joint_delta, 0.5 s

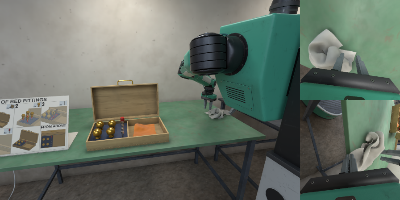R joints 53 56 -81 69 131 -64 -15, 575 -357 11, -6 73 -68, -5 68 73, 2. L joints 78 -16 -112 44 95 -68 -8, 631 -175 53, 1 -2 -100, 93 36 0, 36. Torso joints 721. Base. Camera -374 549 494, 93 -22 -30, -24 -97 -2

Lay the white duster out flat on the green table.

R500500500500500500500498 L462471498437491503464500 B500500500
